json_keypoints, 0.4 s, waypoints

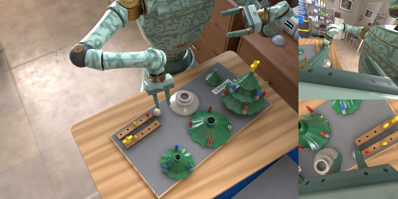R 504 -250 94, 40 -1 -92, -2 -100 0, 38. L 383 82 309, -29 -94 -16, -96 29 3, 110. Base. Camera 1138 -502 1115, -54 17 -82, 36 93 -5
{"right": {"points": [456.2, -249.6, 203.7, 504.9, -221.4, 93.9, 503.6, -279.4, 93.7]}, "left": {"points": [417.9, 195.1, 327.5, 320.8, 100.6, 310.5, 445.2, 63.0, 306.7]}, "base": [0.0, 0.0, 0.000]}

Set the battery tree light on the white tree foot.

{"right": {"points": [448.6, -271.3, 187.6, 497.7, -246.2, 77.1, 492.8, -304.0, 77.1]}, "left": {"points": [418.0, 195.2, 327.2, 321.0, 100.8, 310.2, 445.3, 63.1, 306.4]}}
